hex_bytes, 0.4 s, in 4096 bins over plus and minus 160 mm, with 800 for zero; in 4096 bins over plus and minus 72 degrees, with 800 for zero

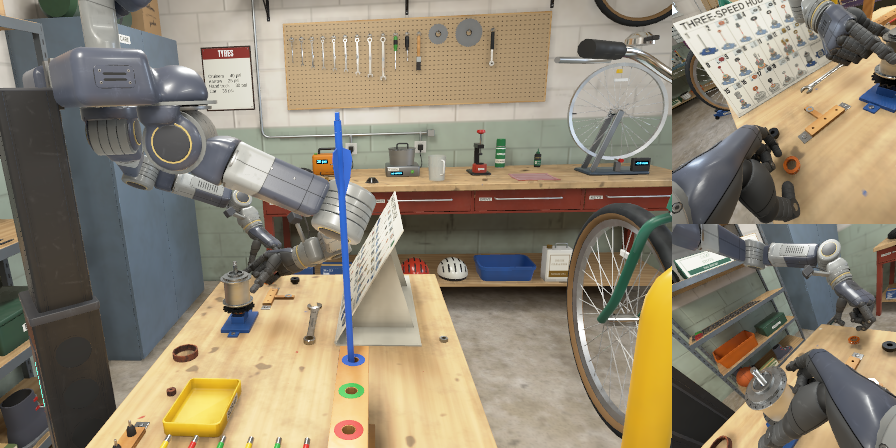R -229 424 1075, -76 51 -40, -44 4 90, 68, tips 15 -10 124, 15 102 125, 6 44 74, -10 40 66, -21 40 59. L -234 500 1348, -10 95 -30, -95 0 32, 23, tips 16 -21 107, 16 -73 108, 7 -43 74, -10 -40 66, -22 -39 60. Base. Camera 1393, -1 26 97, 100 3 0

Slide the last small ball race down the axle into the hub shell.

7E07E68336AE90087049A8008008008008008008008008008008008008008008007FD800803800800800C37800800800800800800800800800800800800800800800800800800
